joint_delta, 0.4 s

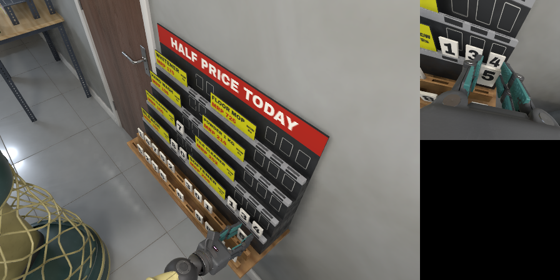R joints 85 34 73 85 -4 3 92, 965 15 144, 61 71 -34, 76 -65 0, 39. Torso joints 654. Base. Camera 939 -359 989, -11 66 -74, 99 17 -1

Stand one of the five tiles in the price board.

R542496478582492574546491 T504
